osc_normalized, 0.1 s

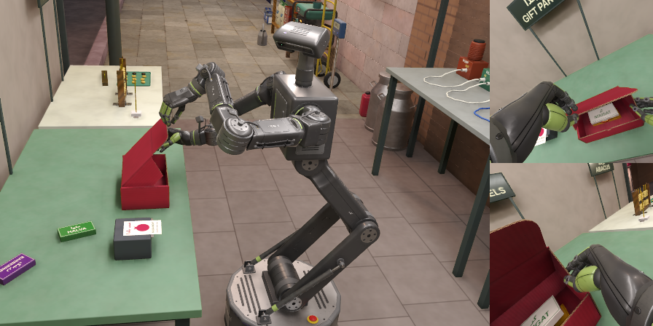R 547 -118 131, 84 37 -40, 47 -86 21, 2, tips 16 39 125, 22 58 127, 4 54 124, -12 55 121, -28 51 110. L 501 45 305, 17 -13 -98, -98 -11 -16, 3, tips 15 -38 124, 21 -56 125, 4 -56 125, -13 -57 122, -28 -59 109. Base. Camera 581 1662 964, -19 -87 -45, -98 18 6

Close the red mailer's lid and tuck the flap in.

[0.000, -0.003, 0.000, 0.000, 0.000, 0.000, 1.00, 0.000, 0.000, 0.000, 0.000, 0.000, 0.000, 0.000, 0.000, 0.000, 0.000, 0.000, 0.000, 0.000, 0.000, 0.000, 0.014, -0.083, -0.006, 0.056, 0.038, -0.047, 0.91, 0.000, 0.000, 0.000, 0.000, 0.000, 0.000, 0.000, 0.000, 0.000, 0.000, 0.000, 0.000, 0.000, 0.000, 0.000, 0.000, 0.000, 0.000]
